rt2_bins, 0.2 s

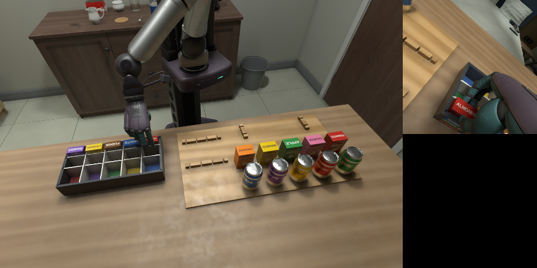R 396 -350 73, -1 2 -100, 94 -34 -2, 20, tips 16 27 124, 24 63 126, 7 63 125, -10 43 56, -22 42 51. Base. Camera 905 -419 623, -59 31 -74, 49 87 -3

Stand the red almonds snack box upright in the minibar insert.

0 128 128 129 128 128 128 238 127 122 130 129 131 129 128 131 130 128 128 128 128 128 128 128 128 128
